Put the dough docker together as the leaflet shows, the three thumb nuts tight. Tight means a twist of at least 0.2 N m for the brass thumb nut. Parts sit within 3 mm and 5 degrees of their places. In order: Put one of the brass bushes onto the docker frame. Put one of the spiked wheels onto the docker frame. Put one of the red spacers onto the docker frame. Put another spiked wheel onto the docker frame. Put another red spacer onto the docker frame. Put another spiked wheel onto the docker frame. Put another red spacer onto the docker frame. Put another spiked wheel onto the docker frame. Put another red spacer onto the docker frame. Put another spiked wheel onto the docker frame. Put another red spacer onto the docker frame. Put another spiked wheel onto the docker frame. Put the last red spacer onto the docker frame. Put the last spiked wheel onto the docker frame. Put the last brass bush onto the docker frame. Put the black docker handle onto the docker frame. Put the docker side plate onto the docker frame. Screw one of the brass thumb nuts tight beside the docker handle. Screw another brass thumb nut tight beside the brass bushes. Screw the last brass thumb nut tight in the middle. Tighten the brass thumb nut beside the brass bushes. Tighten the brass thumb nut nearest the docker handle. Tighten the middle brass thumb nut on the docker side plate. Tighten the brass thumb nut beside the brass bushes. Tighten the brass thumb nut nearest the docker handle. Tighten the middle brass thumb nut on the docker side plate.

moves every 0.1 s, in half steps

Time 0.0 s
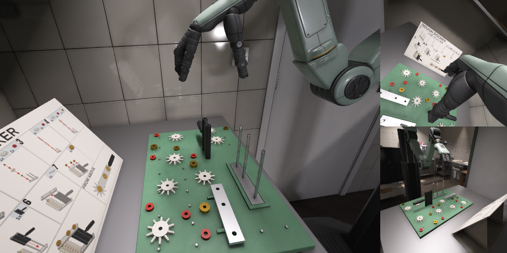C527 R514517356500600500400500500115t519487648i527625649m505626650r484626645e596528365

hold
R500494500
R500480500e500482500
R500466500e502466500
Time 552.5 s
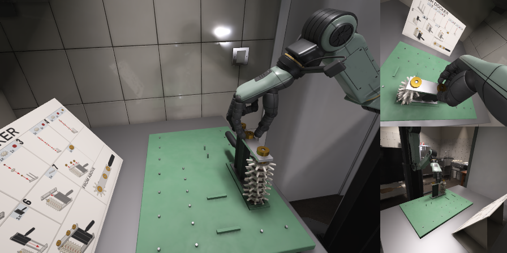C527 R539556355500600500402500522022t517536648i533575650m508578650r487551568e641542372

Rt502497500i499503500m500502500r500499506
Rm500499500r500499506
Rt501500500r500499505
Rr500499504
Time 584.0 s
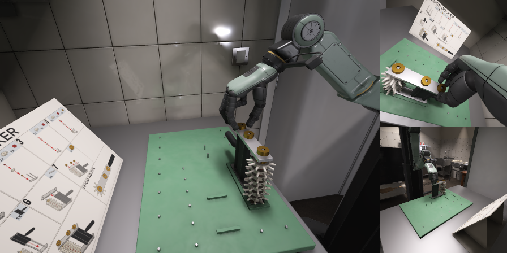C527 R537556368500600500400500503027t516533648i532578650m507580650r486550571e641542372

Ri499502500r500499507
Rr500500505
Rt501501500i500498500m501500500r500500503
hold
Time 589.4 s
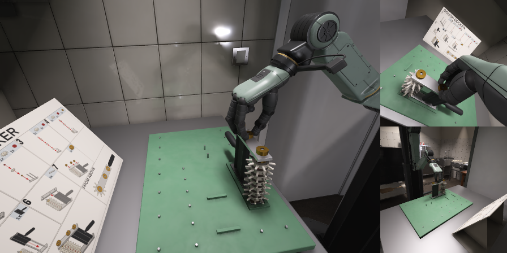C527 R539556354499600500400499490014t514540648i531572649m507576650r486551568e642542372

R500500504502508500500t513530488m500483492
R500500502500512500500
R500500502500518500500t514530488
R500500504500520500500
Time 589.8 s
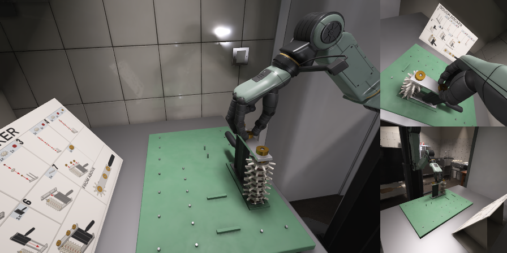C527 R539556354499600500400499496014t513540648i531572649m507576650r486552567e642542372

R500500504500518500500t516530488i497487495
R500500504500516500500
R500500504500514498500t518530488m499482492
hold
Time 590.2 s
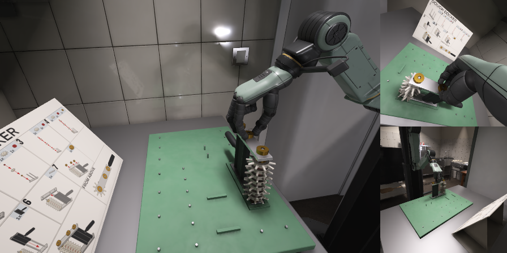C527 R539556354499600500400499507014t512540647i531572649m508576650r486552567e642542373

Rt520531488i497486495
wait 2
Rt511516495i498493497m500490496
Rt499500500i499500500m500499500
Rt500499500i499501500m500501500
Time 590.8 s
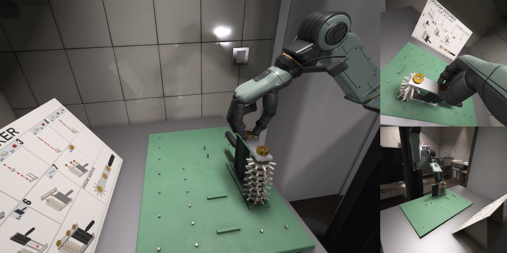C527 R539556355500600500400500509016t513539648i532573649m507576650r486552567e642542372

hold
Rt500501500i500500499m500502500
Rt500500499i500500499m500502500
R500500500t500496500i500504500m500505500r500500501
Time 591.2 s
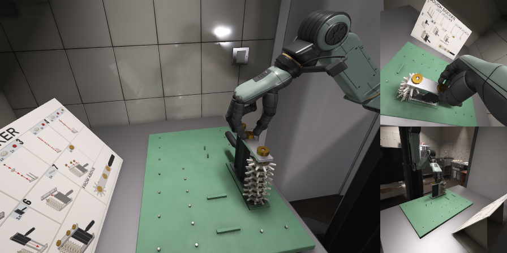C527 R539556355500600500400500510020t512537648i532575649m507578650r486552567e642542372

Rt504494500i499506500m500503500r500498506
Rt506495501i499506501
Rt505498501i499502501m501499500r500499506
Rt503500500r500499506
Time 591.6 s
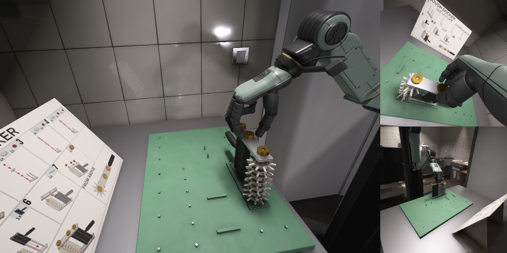C527 R539556355500600500400500510030t518532649i531581650m508580650r486550574e642542372

Rr500499506
Ri500499500
Rt501500500r500499502
hold
R500488500t501496501i500504500m500504500
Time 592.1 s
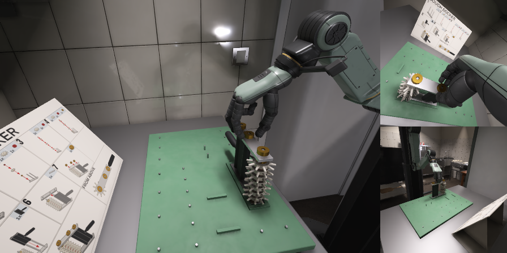C527 R539556355500600500400500510028t519532648i531580650m508580650r487548579e642542372

R500466500t500493500i500508500m500507500
R500444500t500490500i500510500m500510500
R500428500t500489500i500511500m500511500
R500428500t500488500i500511500m500511500
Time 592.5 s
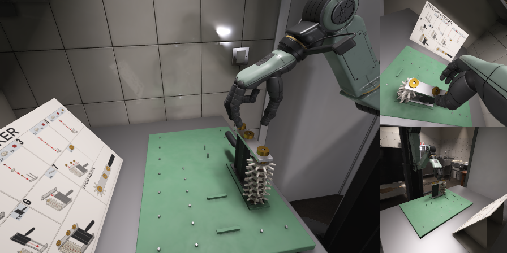C527 R539545355499600500400499510049t519522649i531590650m508591650r487548579e634542371

R500436500t500489500i500510500m500510500
R500452500
R500470500
R500486500
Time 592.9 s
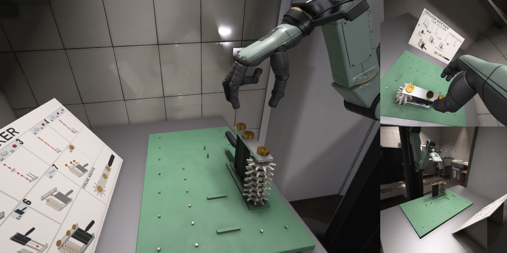C527 R539534355500600500400500510069t519512649i531600650m508600650r487548579e625541369

hold
hold
R500500500
hold
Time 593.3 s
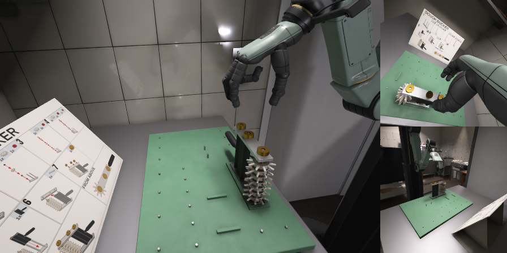C527 R539533355500600500400500510069t519512649i531600650m508600650r487548579e624541369

hold
hold
hold
hold
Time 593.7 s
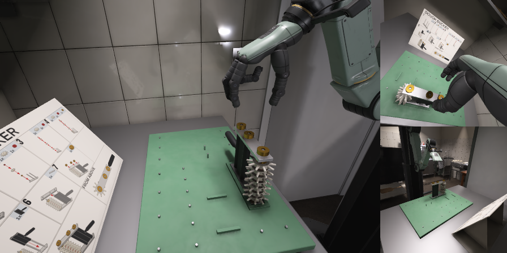C527 R539533355500600500400500510069t519512649i531600650m508600650r487548579e624541369

done
